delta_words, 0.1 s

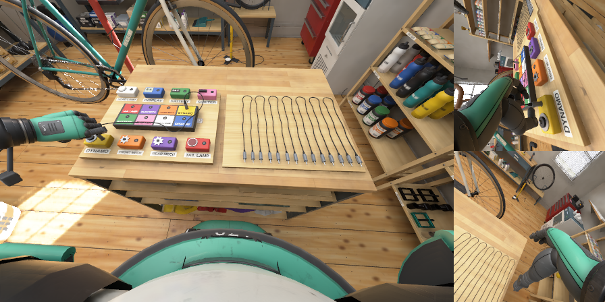R 327 38 434, 0 100 0, 5 0 100, 96, tips 15 -12 123, 21 106 124, 4 106 125, -13 107 122, -28 104 102. L -429 393 301, -10 82 56, -96 7 -27, 11, tips 18 -29 107, 17 -66 108, 6 -43 76, -10 -40 67, -22 -40 58. Base. Head 3 53. Camera 469, 0 86 51, 100 1 0

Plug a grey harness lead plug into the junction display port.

R right 0 L up 3 tipaway 0 close 1t500500500i500500500m500500498r500500499l501501501 B500500500
